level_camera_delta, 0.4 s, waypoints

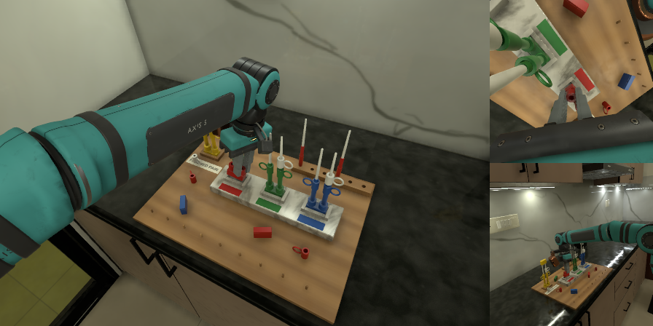R -38 506 463, -16 98 -8, -79 -18 -59, 17. Camera 587, -4 72 69, 100 6 0

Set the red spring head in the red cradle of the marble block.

R502502500501501499483
